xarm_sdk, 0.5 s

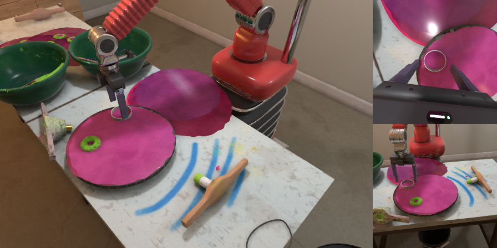R 663 -133 91, -1 1 -100, 20 98 1, 106. Camera 1030 610 782, -50 -50 -70, -72 70 1
arm.set_servo_cartesian([662.9, -133.2, 91.3, 179.7, -0.4, 168.3])
arm.set_gripper_position(703)

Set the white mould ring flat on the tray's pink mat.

arm.set_servo_cartesian([658.4, -133.5, 61.8, 179.7, -0.4, 167.8])
arm.set_gripper_position(663)
